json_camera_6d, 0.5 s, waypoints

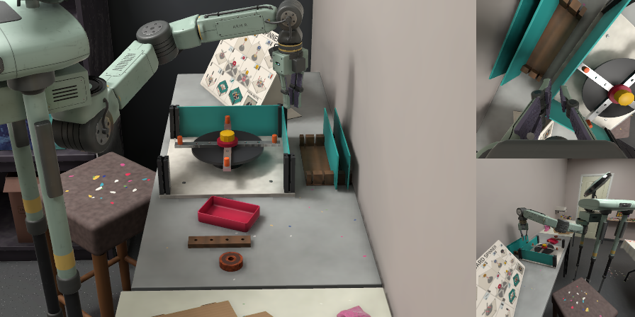R 146 -161 1888, 5 87 48, -83 30 -47, 15. Base. Camera 908, -2 -88 -47
{"arm": {"position": [0.146, -0.161, 1.888], "rotation": [0.559, 0.379, -0.737, -0.828, 0.304, -0.471], "gripper": 0.015}, "base": [0.000, 0.000, 0.000]}

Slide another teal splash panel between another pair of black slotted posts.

{"arm": {"position": [0.245, -0.133, 1.840], "rotation": [0.039, 0.465, -0.884, -0.997, 0.082, -0.001], "gripper": 0.015}, "base": [0.000, 0.000, 0.000]}
